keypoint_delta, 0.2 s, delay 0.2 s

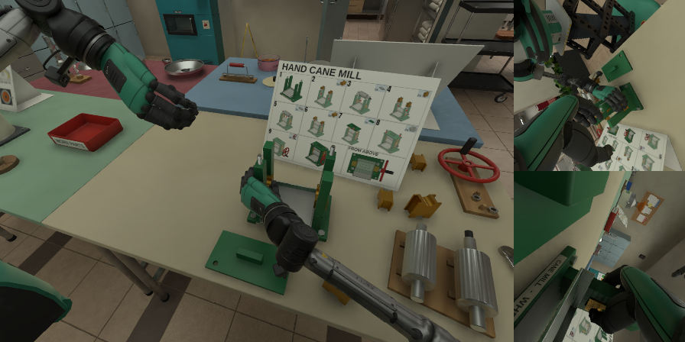R 7 414 387, 29 28 92, -95 -4 31, 23, tips 15 29 124, 21 67 125, 4 68 125, -12 61 121, -28 66 109. L -156 210 403, 62 58 52, -34 -40 85, 46, tips 14 -17 125, 21 -77 126, 3 -77 125, -12 -78 122, -28 -80 109. Base. Head 19 37. Camera 1300, -3 69 72, 100 4 0

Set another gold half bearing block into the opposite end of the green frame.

R502501503504501499496501502t500499500i500503500m500503500r500502500l500502500 L500500501t500500500i500500500r500500500 B500500500
